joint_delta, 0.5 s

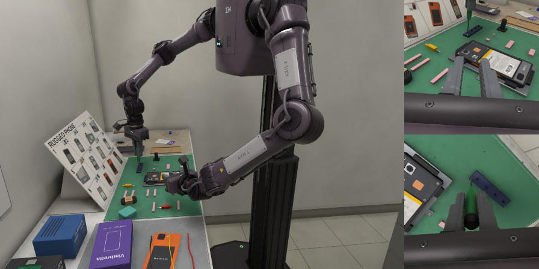R joints 56 44 -91 85 -62 -21 -88, 440 -226 97, 1 0 -100, 56 -83 0, 14. L joints 7 36 -62 76 -12 34 -166, 354 6 90, 31 -93 -21, -95 -31 0, 20. Torso joints 935. Base. Camera 504 862 562, -30 -89 -34, -95 32 0

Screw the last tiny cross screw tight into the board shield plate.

R498498499494504501496486
